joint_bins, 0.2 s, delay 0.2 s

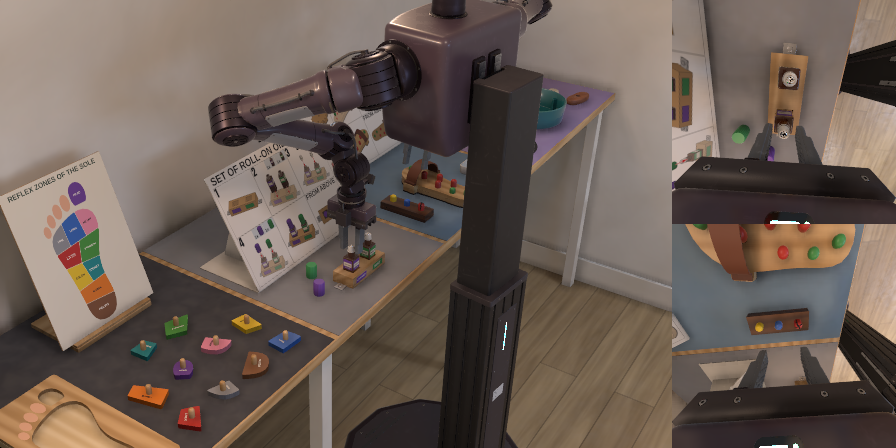R joints 87 79 -122 129 -52 -10 36, 284 -236 152, -3 26 -97, -99 -10 0, 46. L joints 70 39 -124 130 -60 -41 91, 194 137 95, -1 -1 -100, -99 -11 1, 32. Torso joints 923. Base. Camera -953 1505 1196, 57 -65 -50, -75 -66 0

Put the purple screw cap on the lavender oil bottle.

128 128 128 128 128 128 128 107 136 130 134 137 109 136 149 98 128 128 128 128
